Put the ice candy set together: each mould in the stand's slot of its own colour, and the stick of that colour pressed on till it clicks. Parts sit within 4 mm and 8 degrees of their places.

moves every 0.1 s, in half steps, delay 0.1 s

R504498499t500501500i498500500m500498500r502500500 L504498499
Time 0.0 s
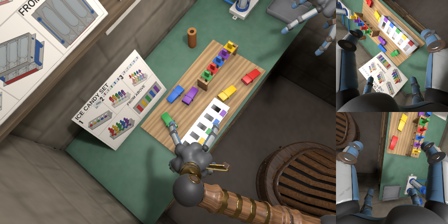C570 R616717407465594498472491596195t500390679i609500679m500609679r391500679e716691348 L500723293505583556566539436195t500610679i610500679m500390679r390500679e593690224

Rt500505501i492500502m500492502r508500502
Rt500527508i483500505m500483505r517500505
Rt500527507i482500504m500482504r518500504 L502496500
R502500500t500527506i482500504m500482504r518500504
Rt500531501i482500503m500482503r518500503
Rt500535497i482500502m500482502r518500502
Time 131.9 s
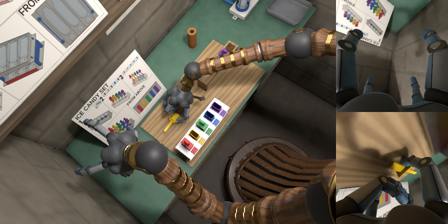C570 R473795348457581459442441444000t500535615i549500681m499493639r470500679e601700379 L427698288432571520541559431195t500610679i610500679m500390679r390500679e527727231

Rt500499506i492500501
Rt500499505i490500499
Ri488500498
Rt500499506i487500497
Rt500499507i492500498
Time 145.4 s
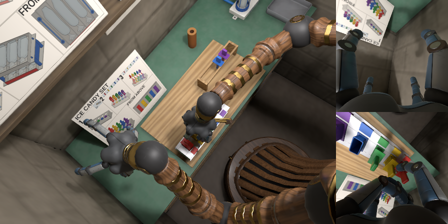C570 R501758315481598491429480433000t500535614i529500679m499493639r471500679e597691386 L427698288432571520541559431195t500610679i610500679m500390679r390500679e527727231

R530444562493496503500e544490550
R535460583491496504500e564498557
R537474594491496504500t500499506e576500557
R539482596491496504500e579500552
R539488596491496504500
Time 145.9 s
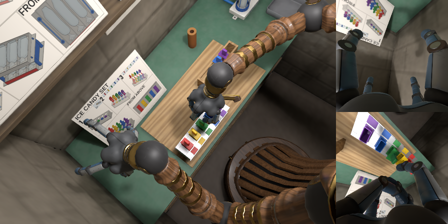C570 R510744336477596483433472431000t500535614i530500679m499493639r471500679e616689403 L427697288432571520541559431195t500610679i610500679m500390679r390500679e527727231

R539492596493496505500
R539496596493496505500t500499507
R541498597493496503500
R540500599491496504500t500499508e572496526
R538502598491496504500e569494521
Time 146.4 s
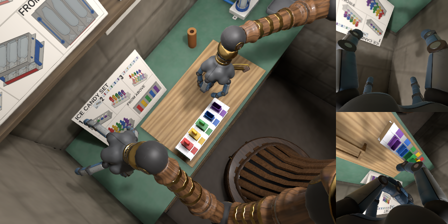C570 R520743362474593475437464431000t500535614i530500679m499492639r471500679e639690412 L427697288432571520541559431195t500610679i610500679m500390679r390500679e527727231

R538506598493496505500e562498515
R537508596493496505500t500499506e557498510
R537512596493496505500e552498507
R537514596493496505500e546498506
R537520596493496505500e538500504
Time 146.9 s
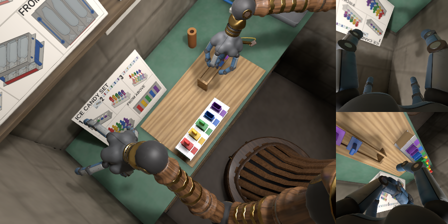C570 R529745389470590467442455432000t500535614i530500679m499493639r471500679e656690414 L427697288432571520541559431195t500610679i610500679m500390679r390500679e527727231

R535524593492498507500t500499507e531502500
R531530582493498505500e521504498
R526536569495498505500e509504498
R515538544497498503500
R506534522498498502500
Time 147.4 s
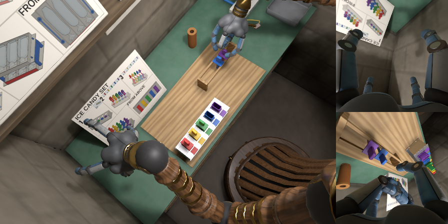C570 R537753410467585460446448434000t500535614i530500679m499493639r471500679e662691414 L427697288432571520541559431195t500610679i610500679m500390679r390500679e527727231

R501520504t500499506
hold
hold
hold
R501510494t500499507
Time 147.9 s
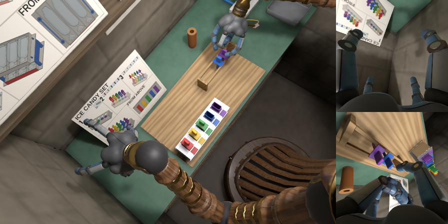C570 R537758413467585458447447434000t500535614i530500679m499493639r471500679e661692413 L427697288432571520541559431195t500610679i610500679m500390679r390500679e527727231

R500522492502502502500
R496532489
R496536491
R496534491
R496530491t500499506
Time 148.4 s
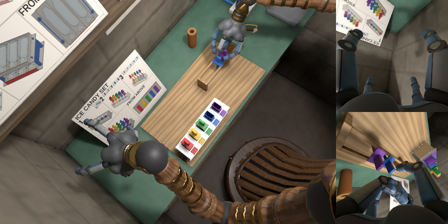C570 R536764411466585459447447434000t500535614i530500679m499493639r471500679e660695410 L427697288432571520541559431195t500610679i610500679m500390679r390500679e527727231

R497520493
R501510496
R502504498
Rt500499507
hold
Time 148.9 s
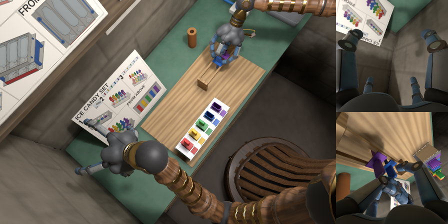C570 R535770410466585459447447434000t500535614i530500679m499492639r471500679e659698408 L427697288432571520541559431195t500610679i610500679m500390679r390500679e527727231

hold
Ri493500500r507500500
hold
Rt500499506i493500500r507500500
Ri493500500r508500500
Ri494500500
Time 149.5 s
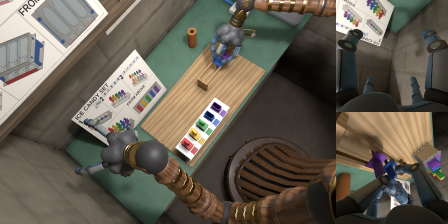C570 R535770410466585459447447434000t500535614i523500679m499493639r477500680e659698408 L427697288432571520541559431195t500610679i610500679m500390679r390500679e527727231

Ri494499500r506500499
Rt500499507i492499499r508501497
Ri491499498r511501495
Ri488498496r514501493
Ri486498493r515500492
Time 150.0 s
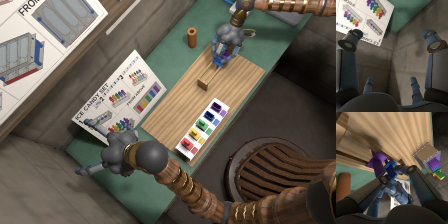C570 R535769410466585459447447434000t500535614i520500681m499492639r479500681e659697409 L427697288432571520541559431195t500610679i610500679m500390679r390500679e527727231

Ri488498494r516500492
Rt500499506i489497494
R502496498500500500500
R502478498e497486512
R502454498
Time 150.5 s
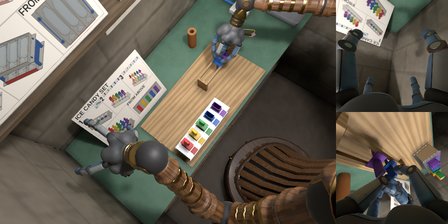C570 R535769410466585459447447434000t500535614i520500681m499493639r480500680e659697409 L427697288432571520541559431195t500610679i610500679m500390679r390500679e527727231

R502428500
R501414494
R496414471e497472522
R489420445
R486434423
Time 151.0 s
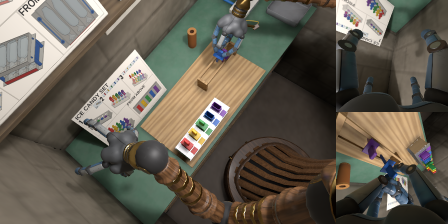C570 R534749406466585460447447434000t500535614i521497681m499492639r481500680e661690414 L427697288432571520541559431195t500610679i610500679m500390679r390500679e527727231

R482446410
R480458402
R480464402e469500500
R481470400498498500500
R483476400
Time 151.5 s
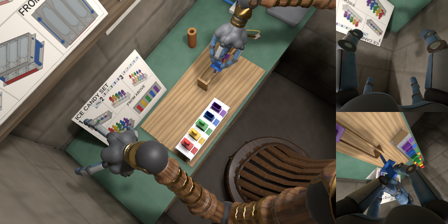C570 R529736381466585460446448434000t500535614i521497681m499492639r481500680e655691414 L427697288432571520541559431195t500610679i610500679m500390679r390500679e527727231

R481482398498500500500
R481486398
R481494396e454510484
R483502398e453510482
R483512408
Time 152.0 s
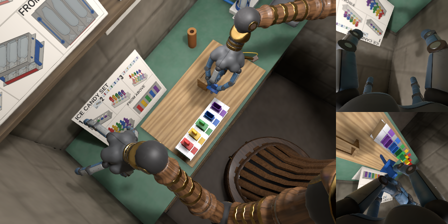C570 R523732355467585459446448434000t500535614i521497681m499493639r481500680e645693411 L427697288432571520541559431195t500610679i610500679m500390679r390500679e527727231

R488524424
R494532450
R498532473
R500518490
R504506499
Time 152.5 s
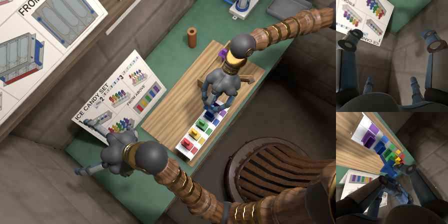C570 R519739337467585459446447434000t500535614i521497681m499492639r481500680e638698405 L427698287432571520541559431195t500610679i610500679m500390679r390500679e527727231

hold
hold
R504498501491510494500
R505500503484520490500
R505506505487514493500
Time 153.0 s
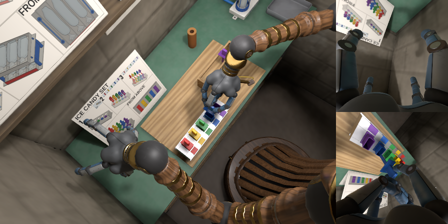C570 R520740337467584458443446437000t500535614i521497681m499493640r481500680e639700404 L427698288432571520541559431195t500610679i610500679m500390679r390500679e527727231

R504514501
R502528500
R502542500
R502550498e506510489
R504550499
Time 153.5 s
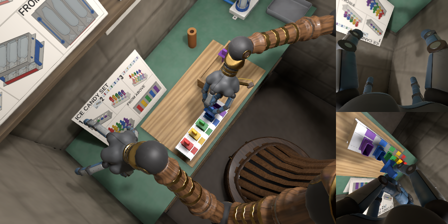C570 R520747338467583455438445444000t500535614i521497681m499492639r481500680e641704400 L427698288432571520541559431195t500610679i610500679m500390679r390500679e527727231

R504544501
R504536501
R502526500
R502520498
R502518498
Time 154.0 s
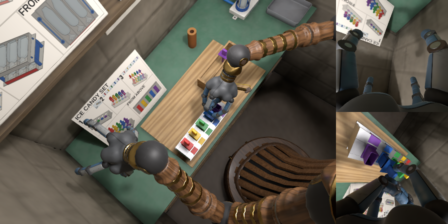C570 R520758338467583455438445444000t500535614i521497681m499493640r481500680e643707397 L427698288432571520541559431195t500610679i610500679m500390679r390500679e527727231

R504516501
R504518501
R504522501
R502524498
R502524498
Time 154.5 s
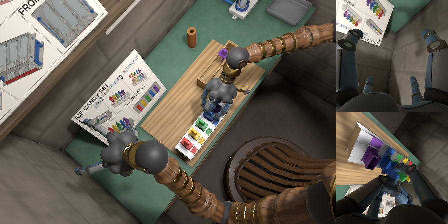C570 R520762338467583455438445444000t500535614i522499681m499492639r482505679e644708396 L427697288432571520541559431195t500610679i610500679m500390679r390500679e527727231

R502524498
R503528497i492502495r500491499
R503530497t500499506i490503495r500488500
R503528497503500497500i487503493r500488499
R503520497t500499507i484503492r504489498
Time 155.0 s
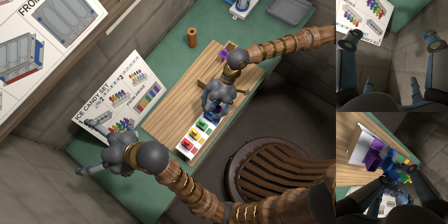C570 R520764338466582454439444445000t500536614i522500681m499493639r481500680e645709395 L428697287432571520541559431195t500610679i610500679m500390679r390500679e527727231

R503510497t500499508r506490497
R503502497r508490497
R503496497
R503496497i494500498r503501499
Ri492500497r506503498
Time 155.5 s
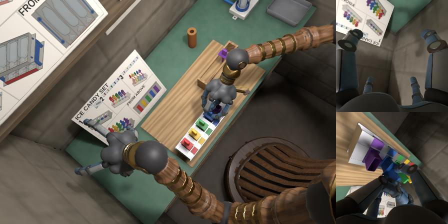C570 R520764338467583455438445444000t500536614i521500680m499493639r480498680e644709395 L427698288432571520541559431195t500610679i610500679m500390679r390500679e527727231

R504498499t500498506i489500495r509506496
Ri486500493r512505494
Ri484500492r514504493
Ri484501492r515502492
Rt500499507i503501499m500501500r502503497
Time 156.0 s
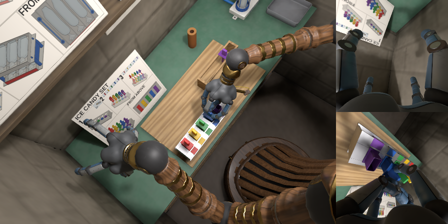C570 R520763338467583455438445444000t500535614i520500680m499493639r479502681e644709395 L427697288432571520541559431195t500610679i610500679m500390679r390500679e527727231

Ri507501500m500500501r495503499
Ri507500500r493503500
Rt500499507i507500500m500499499r491500501
Ri505500500r495497501
Rt500499505i503500499r498496499
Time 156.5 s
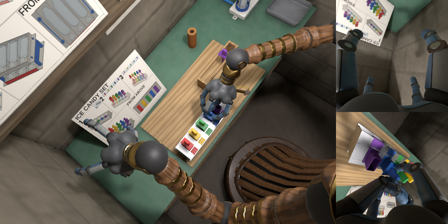C570 R520763338467583455438445444000t500535616i528500680m499495642r472504680e644709395 L427697288432571520541559431195t500610679i610500679m500390679r390500679e527727231

Ri501500499m500498497
hold
Rt500499506r499499500
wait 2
R507476504e499490514
R512452513e503482523
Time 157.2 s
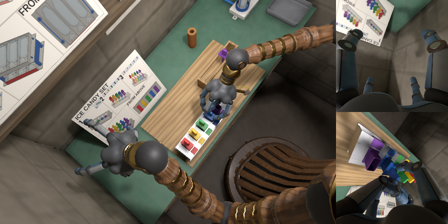C570 R520763338467583455438445444000t500536615i530500679m499495642r471500679e644708396 L427698288432571520541559431195t500610679i610500679m500390679r390500679e527727231

R516438530e510476529
R521434545500498502500t500498505e518472532
R529444567500496502500
R534460589502496502500
R535474602502496502500
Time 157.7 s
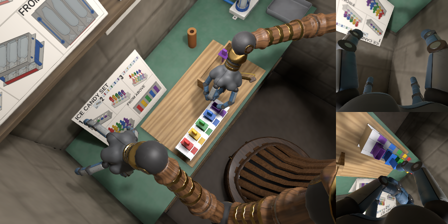C570 R524748348467583455439445443000t500535615i530500679m499495642r471500679e649702403 L427697288432571520541559431195t500610679i610500679m500390679r390500679e527727231

R535484604499496504500t500499506
R533492603500496502500e540476523
R533496603502496502500e534474524
R533500605e533478519
R533504603502498502500e527480516
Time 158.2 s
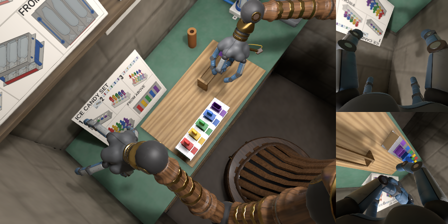C570 R533744377465582455443443441000t500535616i530500679m499495642r471500679e662696410 L427697288432571520541559431195t500610679i610500679m500390679r390500679e527727231

R533508603502496502500t500499505
R533512605503496503500
R532518601503498503500
R528524598502498502500
R524532587502498502500t500499506e496486511
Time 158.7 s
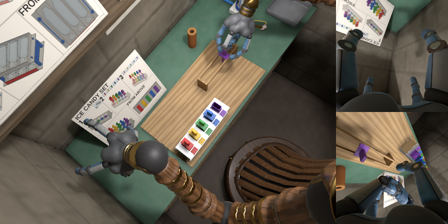C570 R542748409464582455446443438000t500535616i530500679m499495642r471500679e668692413 L427697288432571520541559431195t500610679i610500679m500390679r390500679e527727231

R519540572503498503500
R511542545
R502538519502500500500
R499522504502500500500
Rt500499505
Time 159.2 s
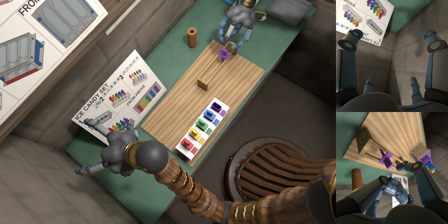C570 R545759423464581455449442437000t500535616i530500679m499495642r471500679e667692413 L427697288432571520541559431195t500610679i610500679m500390679r390500679e527727231

hold
hold
hold
Rt500499506
hold
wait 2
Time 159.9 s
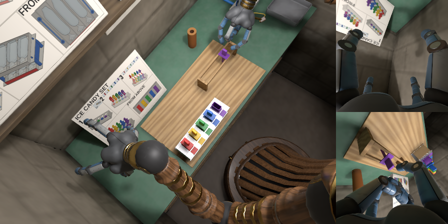C570 R545759423464582455449442436000t500536616i530500679m499495642r471500679e667692413 L427697288432571520541559431195t500610679i610500679m500390679r390500679e527727231

R499510494
R496522489t500498505
R494530489
R494534491
R494534491t500499505e487506495
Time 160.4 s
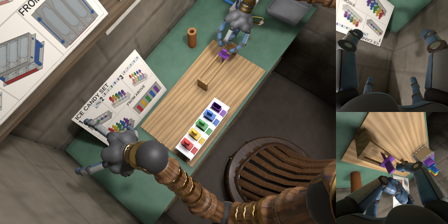C570 R544764421464582455449442436000t500535616i530500679m499495642r471500679e665694411 L427697288432571520541559431195t500610679i610500679m500390679r390500679e527727231

R496530491t500499506
R499520494
R501512494
hold
hold
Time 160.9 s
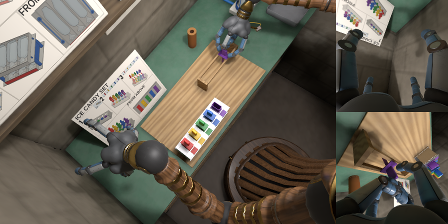C570 R543771419464582455449442436000t500535616i530500679m499495642r471500679e663696410 L427697288432571520541559431195t500610679i610500679m500390679r390500679e527727231

Rt500499505
Rt500499504
Ri493500500r507500500
Rt500499505
Rt500499506i493500500r507500500
Ri493500500r508500499
Ri494500500
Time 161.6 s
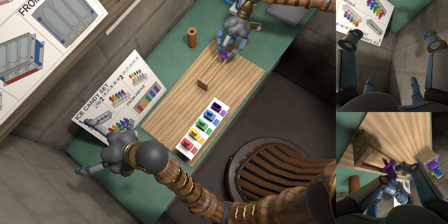C570 R543771419464582455449442436000t500536616i523500679m499495642r477500680e663696410 L427697288432571520541559431195t500610679i610500679m500390679r390500679e527727231

Ri494500499r506500499
Ri490500497r508500498
Rt500499505i489499496r511501497
R500500498t500499504i487499495r512501495
Ri485499493r515500493
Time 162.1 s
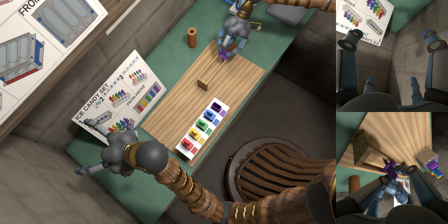C570 R543770419464582455449442436000t500536616i520500681m499495643r480501681e663696410 L427697288432571520541559431195t500610679i610500679m500390679r390500679e527727231

Rt500499505i485498492r513499493
Rt500499506
hold
R502496498
R502478500
R502454500
R502430498
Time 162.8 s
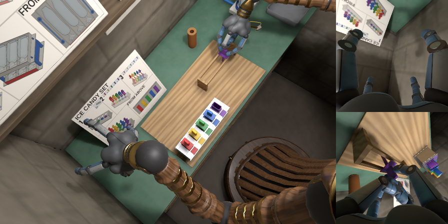C570 R543766419464582456448443436000t500536616i519498680m499496643r480500681e664695411 L427697288432571520541559431195t500610679i610500679m500390679r390500679e527727231

R502416492e508470522
R496412472500500500500e508470522
R490418449
R487434426
R484446413
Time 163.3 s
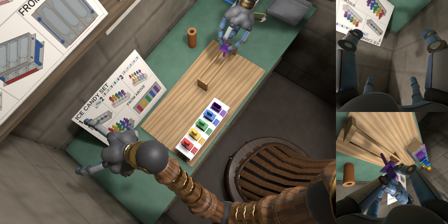C570 R541744409464582456448443436000t500536616i519498680m499495642r480500681e668690414 L427697288432571520541559431195t500610679i610500679m500390679r390500679e527727231

R484458404e490502498
R484464403e486502499
R482470402
R481476400
R481480398
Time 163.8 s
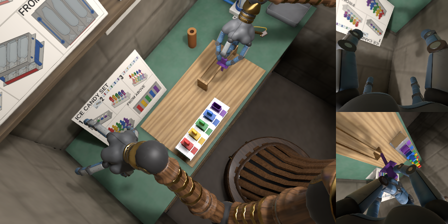C570 R536736385464582456448443436000t500536616i519498680m499496643r480500681e666691414 L427697288432571520541559431195t500610679i610500679m500390679r390500679e527727231

R483486398
R483494396e465512491
R483502400500500500500
R484512411
R488524424
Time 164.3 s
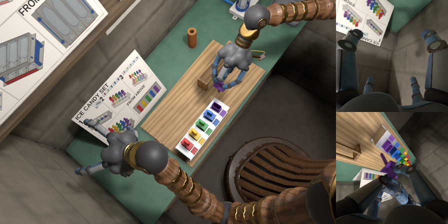C570 R530734358464582456448443436000t500536616i519498680m499495642r480500681e657695411 L427697288432571520541559431195t500610679i610500679m500390679r390500679e527727231

R494530452
R499532475
R502520490
hold
hold
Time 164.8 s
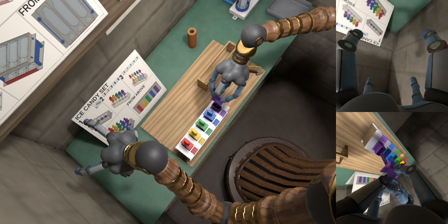C570 R528741348464582456448443436000t500536616i519498680m499496643r480500681e653700406 L427697288432571520541559431195t500610679i610500679m500390679r390500679e527727231

hold
hold
hold
R504498501
R506498501
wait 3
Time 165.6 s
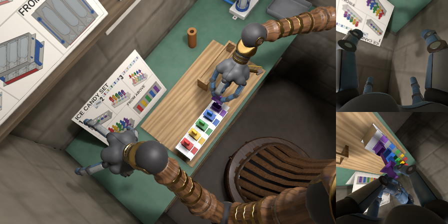C570 R529741348464582456448443436000t500536616i519498680m499496643r480500681e654700406 L427698288432571520541559431195t500610679i610500679m500390679r390500679e527727231

R502508498498504502500
R505518497498508502500
R505532497498506502500
R504542499
R504550501
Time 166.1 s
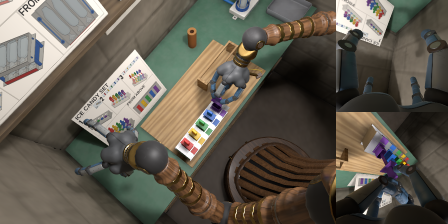C570 R529748348462581456446442439000t500536616i519498680m499495642r479500681e657704402 L427697288432571520541559431195t500610679i610500679m500390679r390500679e527727231

R502550498
R502544498e502508490
R504536501
R504526501
R504520499
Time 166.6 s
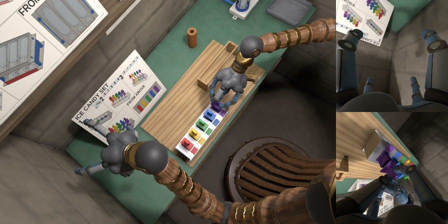C570 R529759348462581456446441439000t500536616i519498680m499496643r479500681e658707399 L427698288432571520541559431195t500610679i610500679m500390679r390500679e527727231

R502516500
R502514500
R502514498
R502518498
R502524498
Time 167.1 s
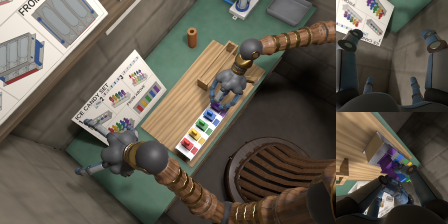C570 R529762348461581456446441440000t500536616i519501680m499495642r479503681e659708398 L427697288432571520541559431195t500610679i610500679m500390679r390500679e527727231

R502524498i497498498r506495496
R502526498t500499505i495496497r508492495
R501530496i493495496r510489494
Ri490494495r514489492
Rt500498506i488493494r514490492
